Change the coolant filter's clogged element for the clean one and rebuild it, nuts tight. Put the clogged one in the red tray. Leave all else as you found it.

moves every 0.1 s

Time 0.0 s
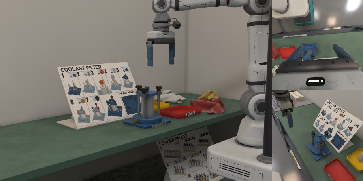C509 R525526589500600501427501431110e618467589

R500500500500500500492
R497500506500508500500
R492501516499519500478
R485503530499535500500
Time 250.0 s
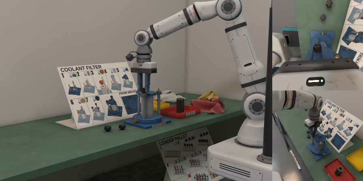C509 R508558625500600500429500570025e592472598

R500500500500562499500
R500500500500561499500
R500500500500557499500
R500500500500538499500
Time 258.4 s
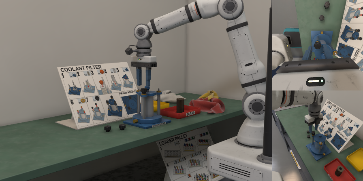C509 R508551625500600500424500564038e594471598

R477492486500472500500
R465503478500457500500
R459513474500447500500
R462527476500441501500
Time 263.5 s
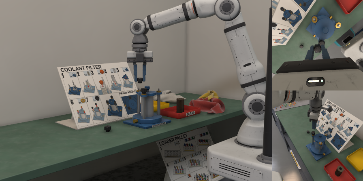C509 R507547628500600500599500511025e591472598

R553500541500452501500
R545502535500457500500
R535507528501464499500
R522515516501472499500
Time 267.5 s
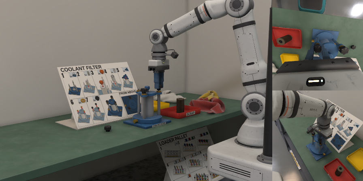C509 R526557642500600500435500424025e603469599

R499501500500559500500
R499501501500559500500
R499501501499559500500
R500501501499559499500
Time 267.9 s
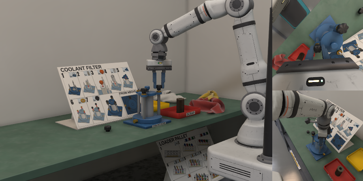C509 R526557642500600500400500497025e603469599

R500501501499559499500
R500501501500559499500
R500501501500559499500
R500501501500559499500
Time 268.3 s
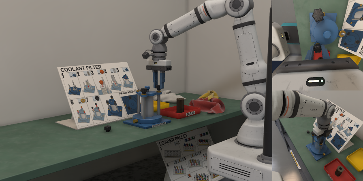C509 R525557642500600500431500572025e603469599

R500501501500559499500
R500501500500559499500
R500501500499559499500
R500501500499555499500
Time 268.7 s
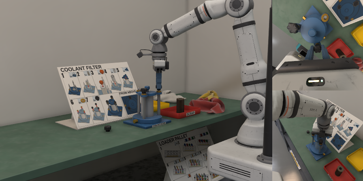C509 R525557642500600500506500600025e603469599

R500501500499536499500
hold
hold
R500501500500500500500
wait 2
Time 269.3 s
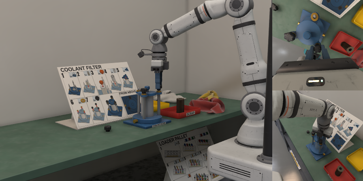C509 R525557642500600500528500596025e603469599

R500501500500499500511
R500501500500495500500
R500500500500474500500
R500499500500453500500
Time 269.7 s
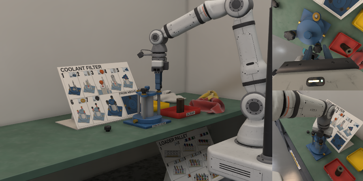C509 R525558642500600500515500599036e603469599

R500499500500441500500
R500500500500438500500
R500500500500438501500
R500500500500438501500
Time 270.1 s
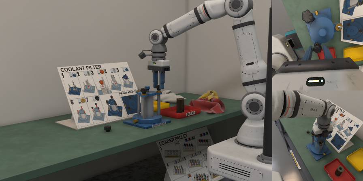C509 R525558642500600500436500576036e603469599

R501500500500438500500
R501500500500438500500
R500500500500439500500
R500500500500439501500
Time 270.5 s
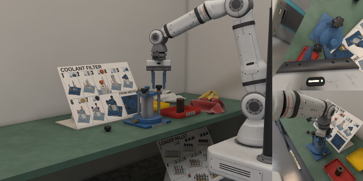C509 R526558642500600500400500500036e603469599

R500500500500438501500
R500500500500438500500
R500499500500438500500
R500500500500438500500
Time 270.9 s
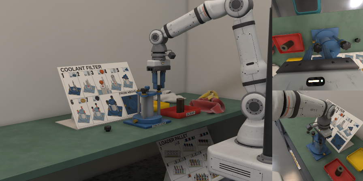C509 R525558642500600500436500423036e602469599

R500500500500439501500
R500500500500439501500
R500500500501438501500
R500500500501438500500
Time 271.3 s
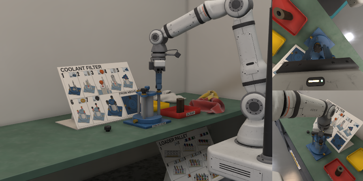C509 R525558642500600500517500401036e603469599

R500499499500438500500
R500500500500438500500
R500500500500438501500
R501500500500439501500
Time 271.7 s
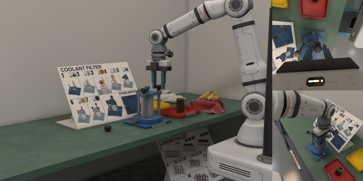C509 R525558642500600500586500450036e602469599

R500499500500439501500
R500500500500442501500
R500500500500462500500
hold
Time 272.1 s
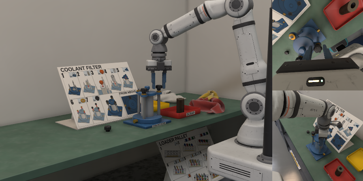C509 R525558642500600500598500522036e602469599

hold
hold
R500499500500500500484
R500500500500505500500
R500500500500525500500
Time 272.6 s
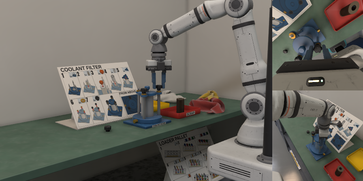C509 R525558642500600500598500521027e602469599

R500500500500547500500
R500500500500559500500
R500500500500561500500
R500500500500562499500
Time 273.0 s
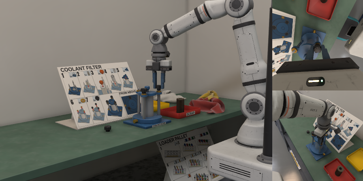C509 R526558642500600500587500450025e603469599

R500500500500562499500
R500500500500562499500
R500500500500562499500
R500500500499562499500
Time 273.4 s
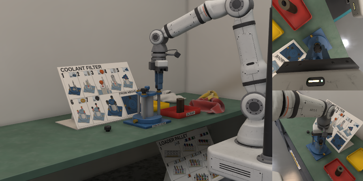C509 R526558642500600501517501402025e603469599

R500500500499562499500
R500500500499562499500
R500500500499561499500
R500500500499561499500
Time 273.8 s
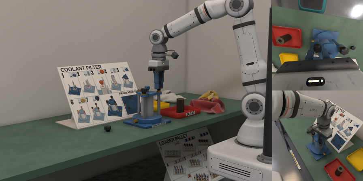C509 R526558642500600500436500423025e603469599

R500500500499562499500
R500500500500562500500
R500500500500562500500
R500500500499562499500
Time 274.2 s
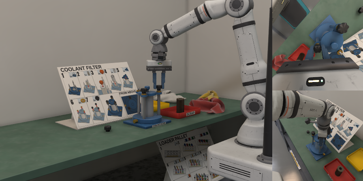C509 R525558642500600500400500499025e603469599

R500500500499562499500
R500500500500562499500
R500500500500562499500
R500500500500562499500
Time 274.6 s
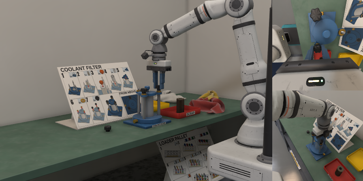C509 R525558642500600500435500576025e603469599

R500500500500562499500
R500500500499561499500
R500500500499557500500
R500500500500538500500
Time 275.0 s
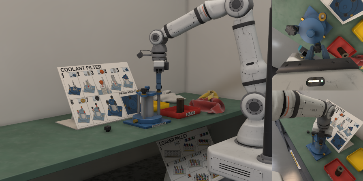C509 R525558642500600500514500599025e603469599

hold
hold
hold
R500500500500500500511
R500500500500495500500
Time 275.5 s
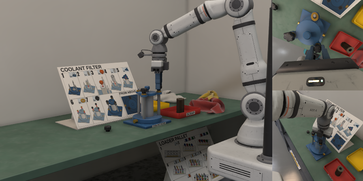C509 R525558642500600500528500596025e603469599

R500500500500475500500
R500500500500453500500
R500500500500441500500
R500500500500439500500
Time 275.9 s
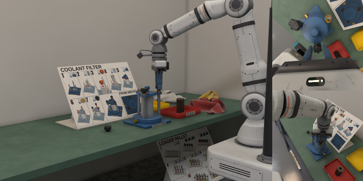C509 R525558642500600500474500597036e602469599

R500500500500438501500
R500499500500438501500
R500499500500438500500
R500500500500438500500
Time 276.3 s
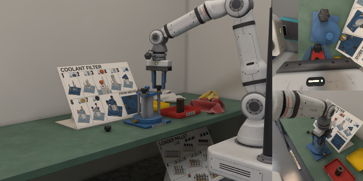C509 R525558642500600500409500542036e603469599

R500501500500438500500
R501500500500439501500
R500499500500439500500
R500499500500438500500
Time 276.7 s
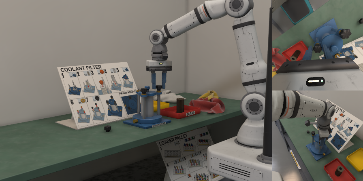C509 R526558642500600500409500458036e603469599

R500500500500438500500
R500500500500438501500
R500500500500439501500
R500500500500439501500
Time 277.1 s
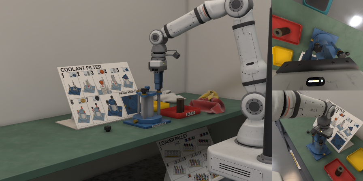C509 R525558642500600500474500404036e602469599

R500500500501438500500
R500500500501438500500
R500500500500438500500
R500500500500438501500
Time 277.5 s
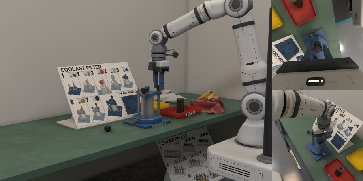C509 R525558642500600500557500418036e602469599

R500499500500438501500
R501499500500438501500
R500500500500439500500
R500500500500443500500
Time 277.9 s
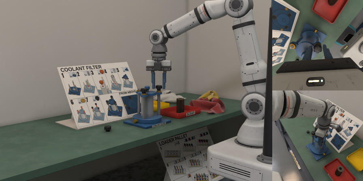C509 R525558642500600500600500490036e602469599

R500500500500462500500
hold
hold
hold
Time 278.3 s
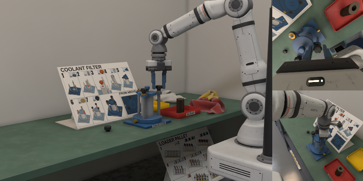C509 R525558642500600500597500524036e602469599

R500500499500501501484
R500500500500505500500
R500500500500525500500
R500500500500547499500
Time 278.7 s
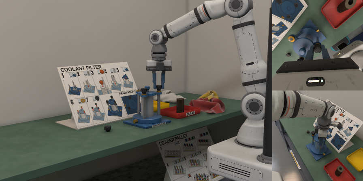C509 R526558642500600500600500501025e602469599

R500500500500559500500
R500500500500561499500
R500500500500562499500
R500500500500562499500
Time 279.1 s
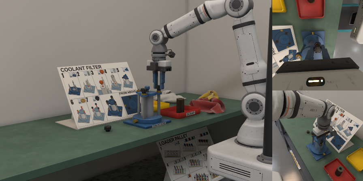C509 R526558642500600500566500425025e603469599

R500500500500562499500
R500500500500562499500
R500500500499562499500
R500500500499562499500
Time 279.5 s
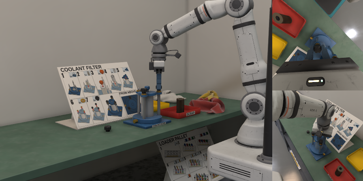C509 R526558642500600500485500401025e603469599

R500500500499562499500
R500500500499561499500
R500500500499561499500
R500500500499562499500
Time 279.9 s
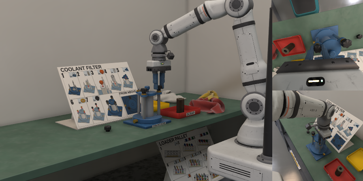C509 R526558642500600500415500447025e603469599

R500500500500562500500
R500500500500562500500
R500500500500562499500
R500500500500562499500
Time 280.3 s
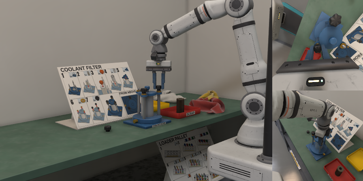C509 R525558642500600500405500532025e603469599

R500500500499562499500
R500500500499562499500
R500500500499562499500
R500500500500561499500
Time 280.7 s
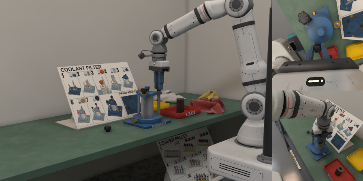C509 R525558642500600500463500593025e603469599

R500500500500561499500
R500500500499558499500
R500500500499538500500
R500500500500516500500
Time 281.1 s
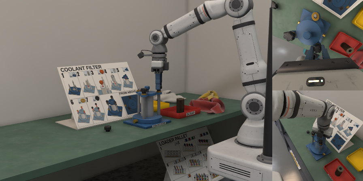C509 R525558642500600500527500596025e603469599

hold
hold
R500500500500499500511
R500500500500495500500
R500500500500475500500
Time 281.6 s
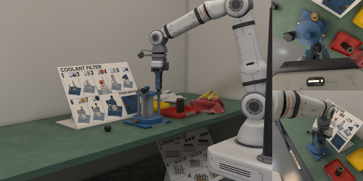C509 R525558642500600500526500597028e602469599

R500500500500453500500
R500500500500441500500
R500499500500438500500
R500499500500438501500
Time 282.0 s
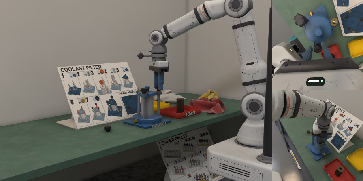C509 R525558642500600500454500589036e602469599

R500500500500438501500
R501500500500438500500
R500500500500438500500
R500500500500439500500
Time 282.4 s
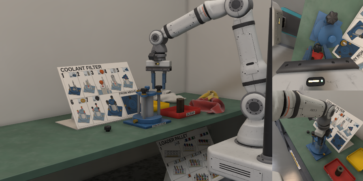C509 R525558642500600500402500521036e602469599

R500500500500439501500
R500500500500438501500
R500500500500438500500
R500500500500438500500
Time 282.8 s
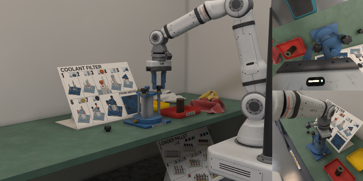C509 R525558642500600500420500439036e602469599

R500500500500438500500
R500499500500438501500
R500499500500439501500
R500500500501439501500
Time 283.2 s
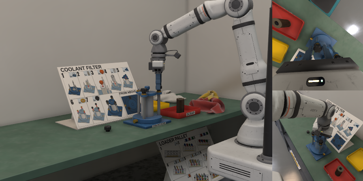C509 R525558642500600500495500400036e602469599

R501500500501438500500
R501500500500438500500
R500500500500438500500
R500500500500438501500
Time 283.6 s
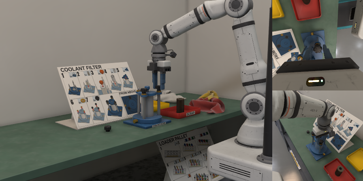C509 R525558642500600500573500432036e602469599

R500500499500438501500
R500499500500439501500
R500500500500443500500
R500500500501462500500
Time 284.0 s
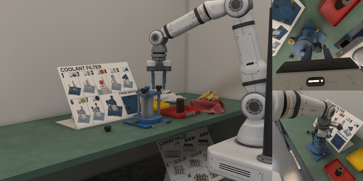C509 R525558642500600500599500510036e602469599

R500500500
hold
hold
R500500500499501500484
R500500500499505500500
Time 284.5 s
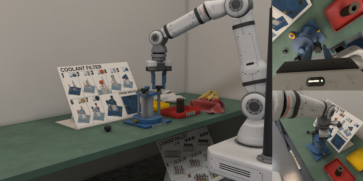C509 R525558642500600500597500523036e602469599

R500500500500525500500
R500500500500547500500
R500500500500559500500
R500500500500561499500
